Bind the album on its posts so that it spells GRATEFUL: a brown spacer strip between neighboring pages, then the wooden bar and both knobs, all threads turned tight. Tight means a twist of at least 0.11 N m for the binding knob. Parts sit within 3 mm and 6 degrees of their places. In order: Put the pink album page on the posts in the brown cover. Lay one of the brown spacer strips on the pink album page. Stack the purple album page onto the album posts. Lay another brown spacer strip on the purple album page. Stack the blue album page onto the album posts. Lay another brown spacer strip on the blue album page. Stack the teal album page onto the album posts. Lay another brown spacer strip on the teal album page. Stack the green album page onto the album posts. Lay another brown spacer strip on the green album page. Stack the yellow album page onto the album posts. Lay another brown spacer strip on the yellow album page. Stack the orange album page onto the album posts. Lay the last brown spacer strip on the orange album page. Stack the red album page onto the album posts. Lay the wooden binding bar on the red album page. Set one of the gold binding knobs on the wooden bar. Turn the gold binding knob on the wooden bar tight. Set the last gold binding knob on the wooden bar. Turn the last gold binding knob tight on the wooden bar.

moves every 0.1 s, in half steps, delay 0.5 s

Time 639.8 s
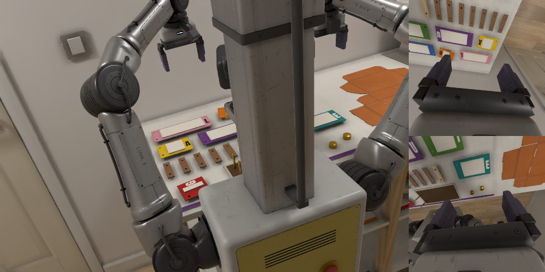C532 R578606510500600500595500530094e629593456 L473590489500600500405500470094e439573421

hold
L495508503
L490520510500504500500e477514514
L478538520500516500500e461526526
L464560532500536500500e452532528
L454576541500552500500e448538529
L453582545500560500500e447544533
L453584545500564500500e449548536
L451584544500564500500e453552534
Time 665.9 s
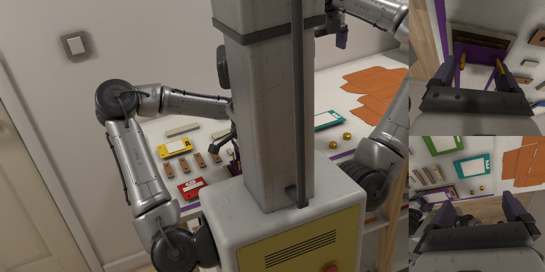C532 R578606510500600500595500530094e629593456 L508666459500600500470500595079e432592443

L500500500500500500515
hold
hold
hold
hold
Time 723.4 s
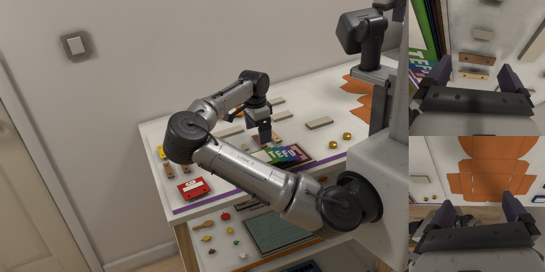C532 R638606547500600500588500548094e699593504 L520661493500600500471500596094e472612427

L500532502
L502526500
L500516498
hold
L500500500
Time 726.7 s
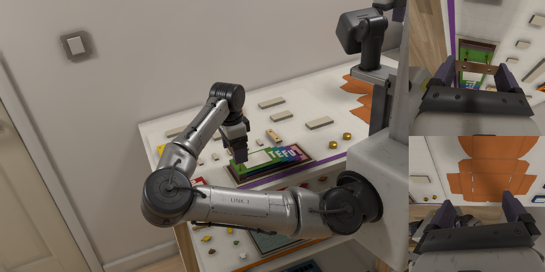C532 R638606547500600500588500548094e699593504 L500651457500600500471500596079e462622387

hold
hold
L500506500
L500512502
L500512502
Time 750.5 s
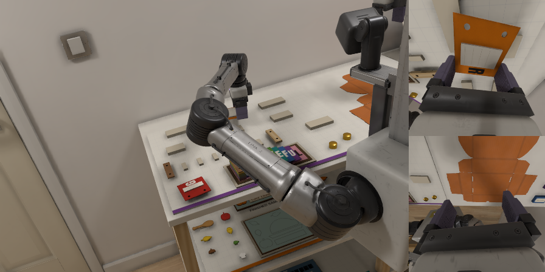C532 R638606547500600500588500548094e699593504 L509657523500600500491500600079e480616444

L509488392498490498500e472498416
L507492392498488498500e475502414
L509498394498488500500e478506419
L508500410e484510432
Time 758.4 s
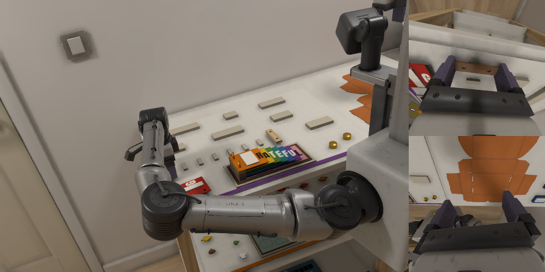C532 R638606547500600500588500548094e699593504 L446666470500600500471500596079e458634390

L594476476
L594476476
L594476476
L594478476
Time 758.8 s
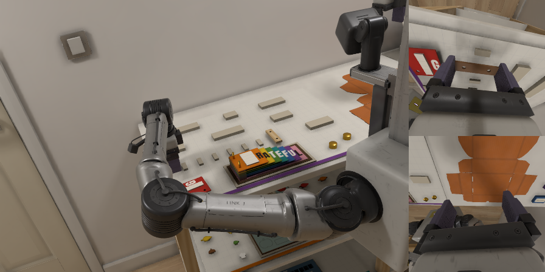C532 R638606547500600500588500548094e699593504 L454659468500600500471500596079e459630388

L594482474e508474499
L592486476
L575492481
L555498486
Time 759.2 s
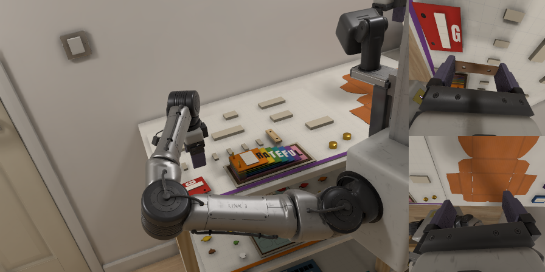C532 R638606547500600500588500548094e699593504 L475653463499600500471500596079e460629385

L536500490
L521500496
L511504498
L504506501
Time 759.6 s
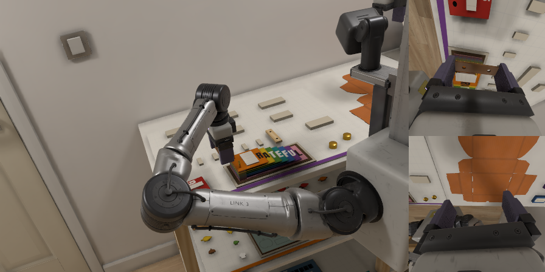C532 R638606547500600500588500548094e699593504 L494650458499600500471500596079e461624386

L500506500
L498504500
L498504500
hold
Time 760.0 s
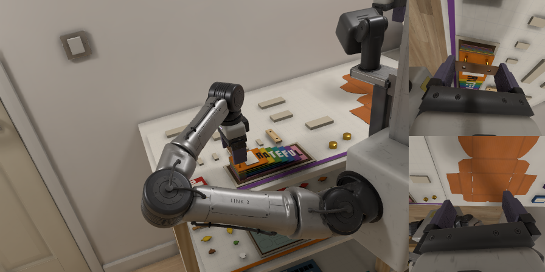C532 R638606547500600500588500548094e699593504 L500651457500600500471500596079e461623387

hold
hold
hold
L500506500
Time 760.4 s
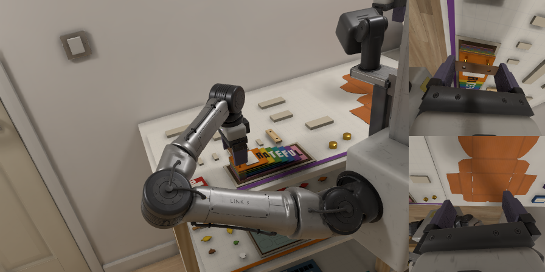C532 R638606547500600500588500548094e699593504 L499652457500600500471500596079e461623387

L500510500
L500510500
L500510500
L500516500
L500522500
L500522500
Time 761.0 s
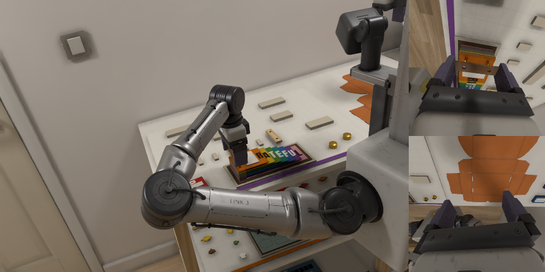C532 R638606547500600500588500548094e699593504 L499653457500600500471500596079e461624387

L500516500
L500508500
hold
hold
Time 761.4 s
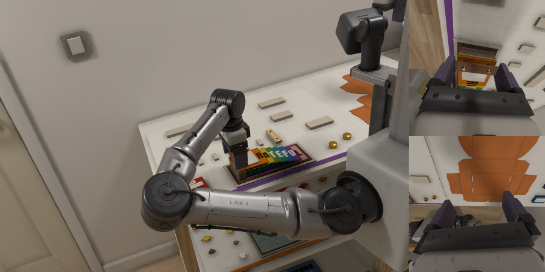C532 R638606547500600500588500548094e699593504 L499656457500600500471500596079e460625386

L500500500500500500515
hold
hold
hold
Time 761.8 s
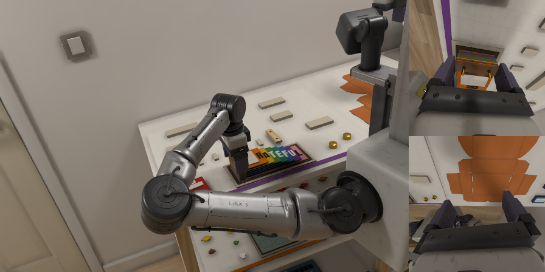C532 R638606547500600500588500548094e699593504 L499659457500600500471500596079e460626386

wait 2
L500498500
L500484500
L494470499
L479464490500492500500
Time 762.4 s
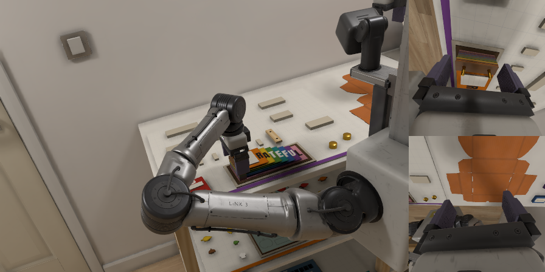C532 R638606547500600500588500548094e699593504 L499659457500600500471500596094e460626386

L462466483500478500500e503498470
L457480480500458500500
L459492480500440500500
L462500483500432500500
L462502483500430500500
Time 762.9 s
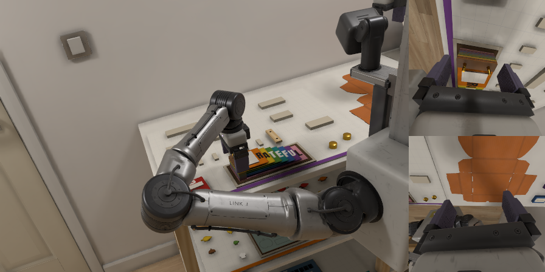C532 R638606547500600500588500548094e699593504 L498654456500600500470500595094e461625385

L462502483500432500500
L462504483500432502500e503510474
L462508483500432502500
L462512483500432500500
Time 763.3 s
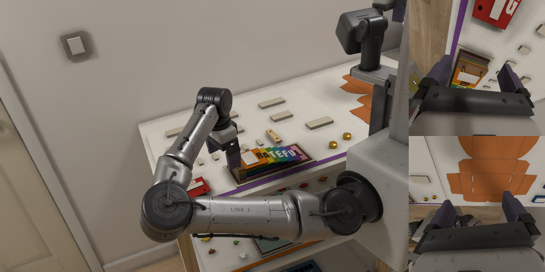C532 R638606547500600500588500548094e699593504 L489650452500600500438500579094e461628378

L464516483500430500500
L464518483500430500500
L464522483500434500500
L466524486500440500500
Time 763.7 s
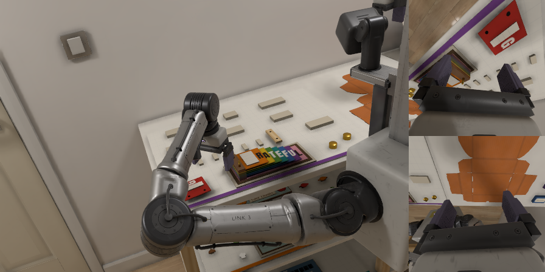C532 R638606547500600500588500548094e699593504 L481651448500600500407500536094e461631372

L472520487500462500500
L477516490
L487514496500498500500
L496510499
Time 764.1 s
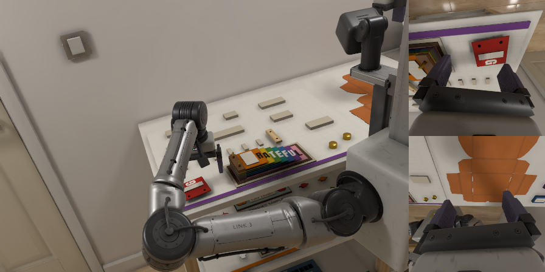C532 R638606547500600500588500548094e699593504 L473655444500600500401500484094e461637368

L500506500
L500504500
hold
hold
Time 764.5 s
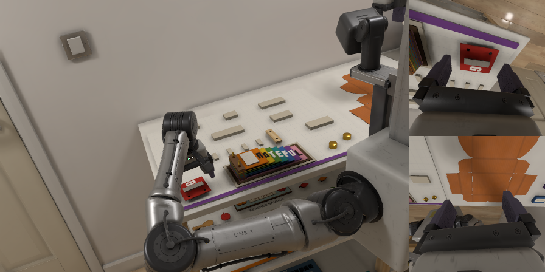C532 R638606547500600500588500548094e699593504 L467659441500600500408500462094e461641365

L498512514
L494524523
L495530519
L498528510500500500480
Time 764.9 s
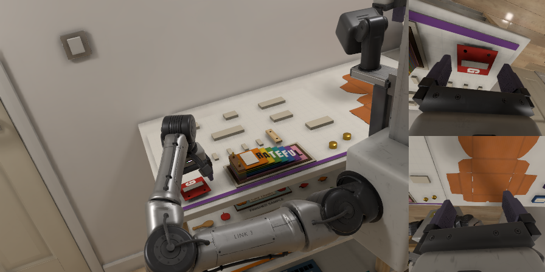C532 R638606547500600500588500548094e699593504 L467660441500600500408500462094e461642364

L500518502
hold
hold
hold
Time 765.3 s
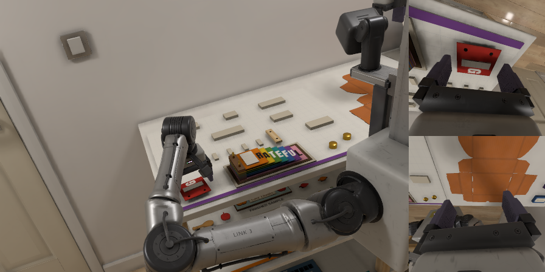C532 R638606547500600500588500548094e699593504 L466664445500600500408500462094e461641366

hold
hold
hold
L500498500500500500492
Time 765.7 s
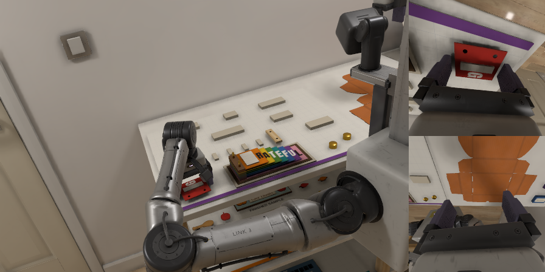C532 R638606547500600500588500548094e699593504 L466667445500600500408500462083e461642366

L502484500e502488502
L506468501500504500500e503476507
L519454505500520500500e501472514
L534450512500538500500
L544454516500554500500
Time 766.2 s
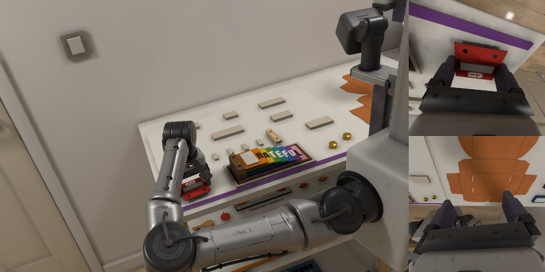C532 R638606547500600500588500548094e699593504 L466667445500600500408500462079e461642366

L546464514500564500500
L548474515500568500500
L548478515500570500500
L552486517500570500500e503470527
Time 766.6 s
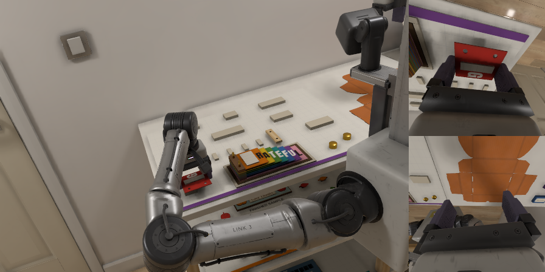C532 R638606547500600500588500548094e699593504 L470658447500600500403500476079e461636369

L554492518500568500500
L554496518500568500500
L554500518498568498500
L554502518498568498500
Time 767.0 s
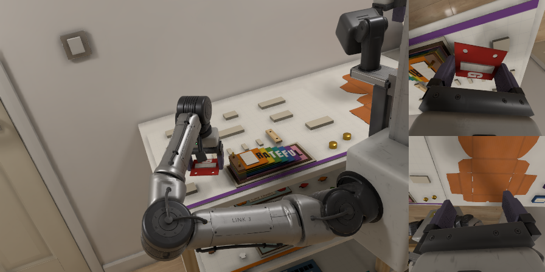C532 R638606547500600500588500548094e699593504 L481651450500600500404500527079e461630375

L554500518500568500500e504476533
L554500516502558500500
L552500515500544500500
L539502511500524500500
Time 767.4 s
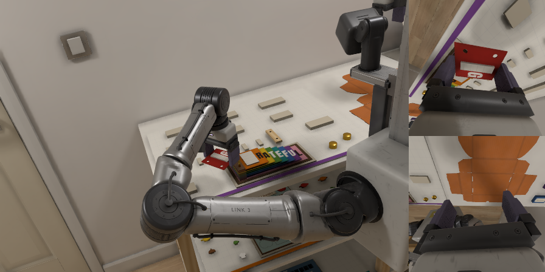C532 R638606547500600500588500548094e699593504 L494650455500600499435501576079e461625382

L523502508
L509504504500500498500
L502506500
L500506500
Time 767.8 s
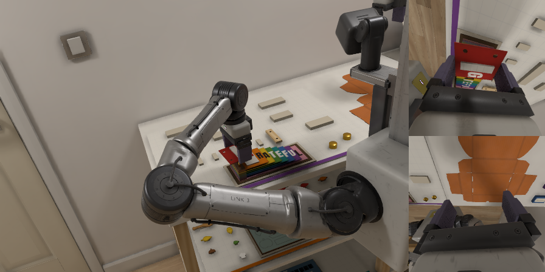C532 R638606547500600500588500548094e699593504 L504650458499600500468500595079e462620390

L500504500
hold
L500502500
hold
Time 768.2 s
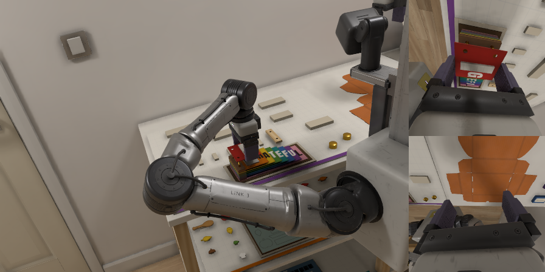C532 R638606547500600500588500548094e699593504 L507651459500600500471500596079e462619392

hold
hold
L500504500
L500510500
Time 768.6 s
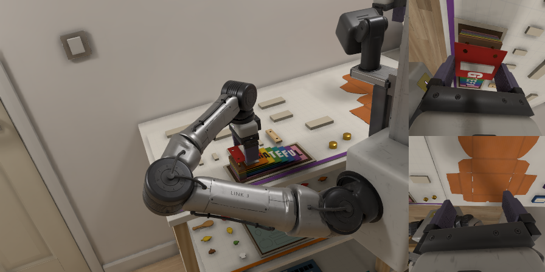C532 R638606547500600500588500548094e699593504 L508652459500600500471500596079e462620392

L500512500
L500510500
L500514500
L500518500
L500518500
